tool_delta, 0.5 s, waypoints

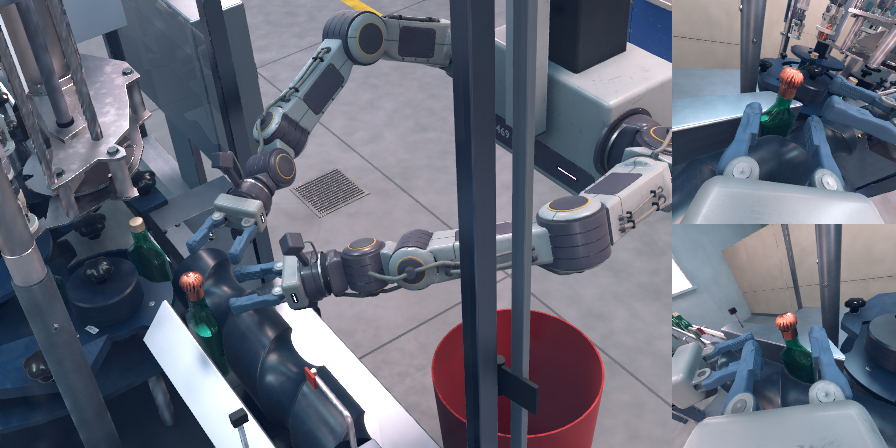R -270 862 1022, -41 5 -91, -91 0 41, 53. L -230 888 961, -99 15 1, 1 0 100, 48. Base. Camera 1942, -7 63 77, 99 11 0

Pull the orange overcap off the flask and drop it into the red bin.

R496503553502500500500 L492503557503491500500 B500500500
